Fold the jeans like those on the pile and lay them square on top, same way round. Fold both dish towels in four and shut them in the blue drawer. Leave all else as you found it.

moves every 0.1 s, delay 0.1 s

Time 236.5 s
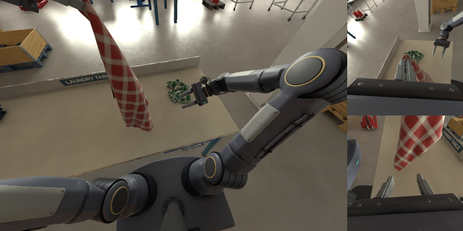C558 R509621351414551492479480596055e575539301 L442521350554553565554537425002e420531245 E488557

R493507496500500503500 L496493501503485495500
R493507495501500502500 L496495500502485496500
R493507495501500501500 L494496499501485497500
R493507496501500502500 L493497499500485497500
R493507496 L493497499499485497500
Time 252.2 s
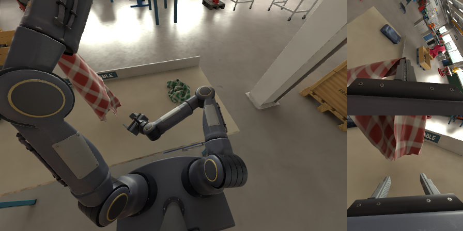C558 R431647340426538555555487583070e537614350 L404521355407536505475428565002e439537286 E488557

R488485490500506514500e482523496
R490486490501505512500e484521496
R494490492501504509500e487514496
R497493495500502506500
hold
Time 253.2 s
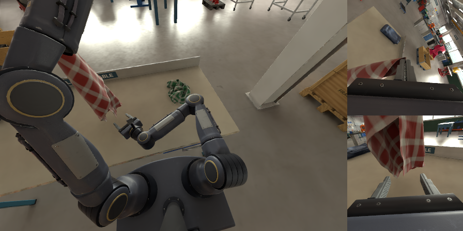C558 R423642338425521563564500577070e528622348 L404521355407536505475428565002e439537286 E488557

R482504516e494502498
R481504516500500500500e493503498
R481504516e493504498
R482504515501500500496
R486503512
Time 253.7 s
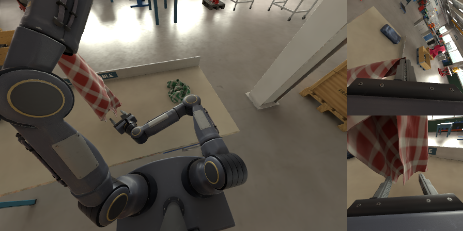C558 R413644347425521563564500577060e524623347 L404521355407536505475428565002e440537286 E488557

R491502508
R496501504
hold
hold
R501499498500500500460
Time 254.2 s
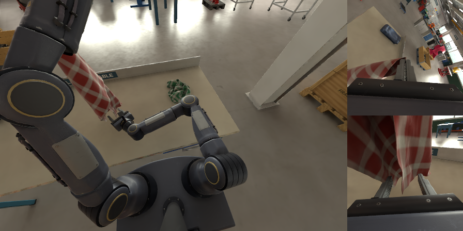C558 R410645350425520563564499577060e523623347 L404521355407536505475428565002e440537286 E488557

R501499499500500500460
R501499499500500500460
R501499499500500500460
R500499499500500500460
R500499499500500500471
hold
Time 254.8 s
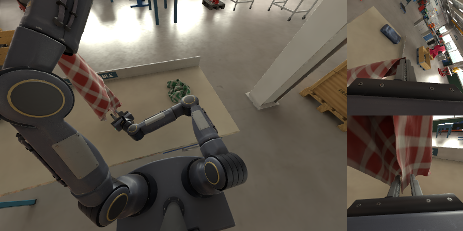C558 R409645350425521563564499577008e523623347 L404521355407536505475428565002e439537286 E488557

hold
hold
hold
hold
hold
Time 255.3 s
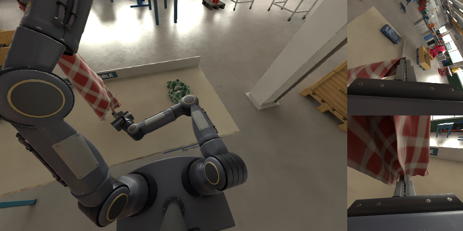C558 R409645350425521563564499577002e523623347 L404521355407536505475428565002e440537286 E488557

hold
hold
hold
hold
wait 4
R505499499501497500500 L501499498501500499500
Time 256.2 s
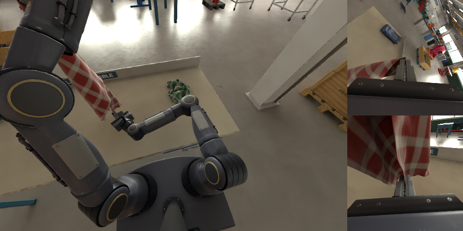C558 R409645350425521563564499577002e523623347 L404521355407536505475428565002e440537286 E488557

R510498498502494500500 L501499498501501498500
R516497497504490500500 L500498497500502497500
R518495496505487499500e537494508 L499498496500503497500
R521494496505485499500 L498499495500503496500
R521493496505485499500 L498500495500503496500
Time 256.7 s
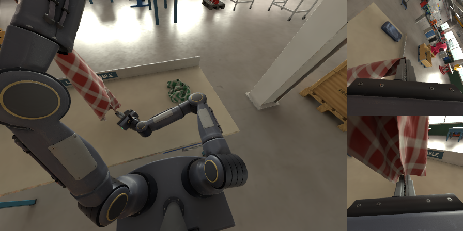C558 R417643349415518550549493587002e537620350 L403521354409541508474429566002e438536284 E488557

R521492496505485499500 L497500494501503496500
R520491496505486499500 L496499494501503496500
R521490496505486500500 L495500493500503495500
R521490496505486500500 L494500493500502496500
R522489496505485499500 L494500492500502496500
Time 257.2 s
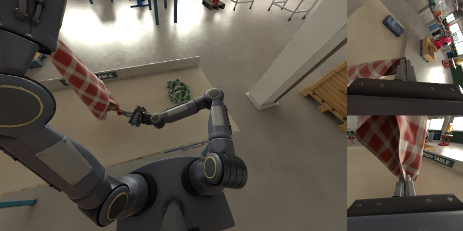C558 R428639347405515528526485595002e557613350 L400521352413548513472431567002e434534280 E488557

R522489496505485499500 L494500492501503496500
R523489496505486497500 L493501491501504494500
R523489497504488494500 L493502491500505493500
R524486498505489492500 L492502491500506491500
R525485498505490490500 L491504490501507490500
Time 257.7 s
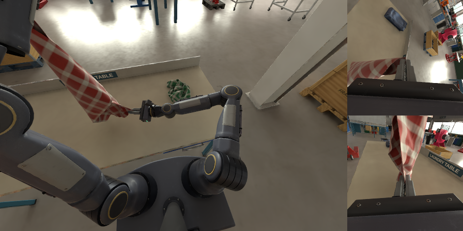C558 R439634346403521507502476597002e572601346 L397522348420557519470434569002e429533273 E488557

R526483499505490489500 L489506489501507490500
R526481499505491489500 L487507487500507490500
R525480499505491490500 L487507487500507490500
R525479499505490490500 L487508486500507489500
R524479499505490490500 L487508486501507489500
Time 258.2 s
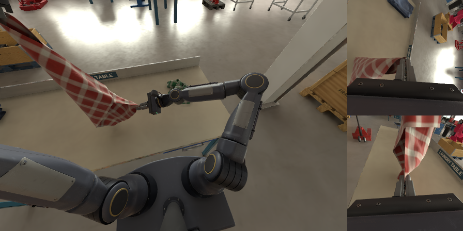C558 R453624346408539494481469593002e580579337 L390526343434570529467439572002e422532263 E488557

R523479498505490489500e505465479 L486509486501507489500
R520480497505492489500 L487510485501508490500
R519481496505495488500 L487511485500508489500
R518482495504498488500 L487513485500508488500
R518481496505500488500 L487516485501508487500
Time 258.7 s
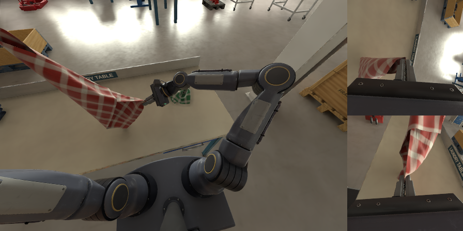C558 R463615345419558489464467587002e581560325 L383532336454580537466445576002e418532252 E488557

R517481495505501488500 L487519484501509488500
R517481494505501488500 L487520483501509488500
R517482493505501487500 L487523483500509487500
R516482493505502487500 L487525482500509487500
R514483492505502487500 L488525483501509488500
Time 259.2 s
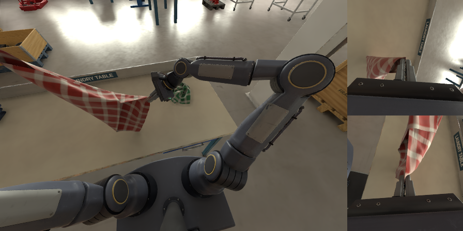C558 R472605342434575496459468585002e578545309 L376544328479588544467452581002e419531242 E488557

R514484492505501488500 L489525483501508488500
R513485492505501488500 L490526484500508488500
R511486492505502487500 L491526484500509487500
R508487492505505488500 L492526484500509488500
R507488493505508490500 L493525485500508489500
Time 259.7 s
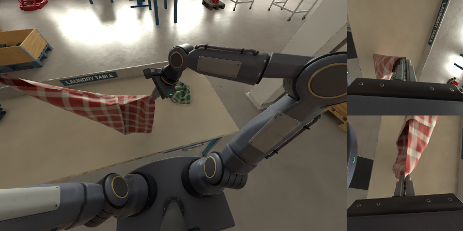C558 R478598339452587506456470584002e574537298 L371557320505589546470457585002e419531240 E488557

R508489492505510491500 L494526485500507490500
R508489493504511490500 L495526485500507490500
R507489492504511490500 L495528485500507489500
R507489493505511490500 L495528485500507489500
R507490492505510491500 L496528485500507490500
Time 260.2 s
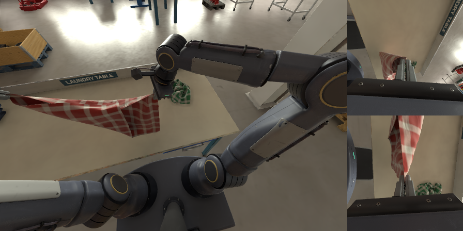C558 R481592336470593521467469589002e571534292 L368571313528585544473462589002e416532244 E488557

R507491492505510491500 L497529485500508490500
R507492492504511490500 L498530485500508490500
R506493492504511490500 L498529486500507490500
R505495493504509492500 L499524489500506492500
R504496495503506495500 L500517492500504494500
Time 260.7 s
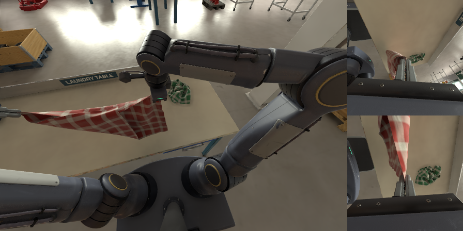C558 R484589332490594533478466592002e566533294 L366586307547578540479466592002e409536250 E488557

L501508495
hold
hold
hold
hold
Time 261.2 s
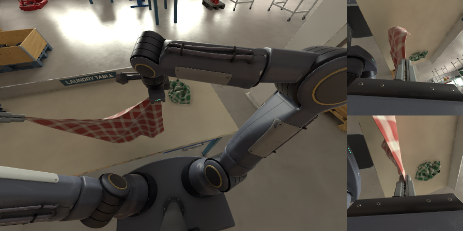C558 R484588332493594534480466592002e565533294 L366589306550577539479466592002e408536251 E488557

hold
R502500498
R503500498 L502498499
hold
hold
